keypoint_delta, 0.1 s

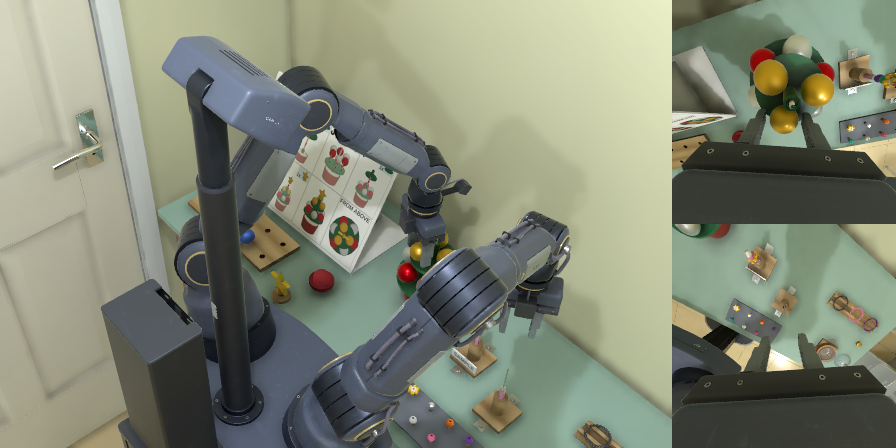R 336 1216 985, 0 100 0, 97 1 -22, 40. L 191 1321 1267, 0 100 0, 36 0 -93, 51. Base. Camera 1497, 1 70 71, 100 -2 0

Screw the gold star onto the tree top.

R500500500 L500492501 B500500500
